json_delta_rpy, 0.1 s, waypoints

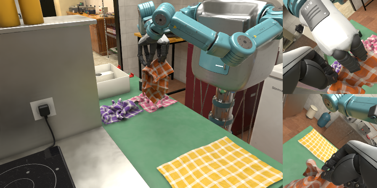R 461 4 321, 0 0 -100, 8 100 0, 0, tips 16 36 124, 23 49 125, 4 47 125. L 537 9 322, 1 0 -100, -15 99 0, 0, tips 14 -42 124, 22 -47 125, 4 -51 125. Base. Camera 1001 750 601, -45 -78 -44, -86 51 -3

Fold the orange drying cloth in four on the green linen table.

{"right": {"position": {"x": -3.1, "y": -4.0, "z": -10.0}, "rotation": {"roll": -0.1, "pitch": 0.0, "yaw": 0.6}, "thumb": {"thumb_x": 2.1, "thumb_y": 21.0, "thumb_z": -8.0}, "index": {"index_x": -3.6, "index_y": -15.3, "index_z": -7.4}, "middle": {"middle_x": 1.2, "middle_y": -6.1, "middle_z": -3.4}}, "left": {"position": {"x": -2.9, "y": -5.3, "z": -10.7}, "rotation": {"roll": 0.0, "pitch": -0.2, "yaw": -0.6}, "thumb": {"thumb_x": 3.4, "thumb_y": -18.2, "thumb_z": -7.2}, "index": {"index_x": -2.9, "index_y": 12.5, "index_z": -5.7}, "middle": {"middle_x": 0.8, "middle_y": 5.2, "middle_z": -2.2}}, "base": {"forward": -0.1, "left": -0.4, "turn_left": 0.0}}
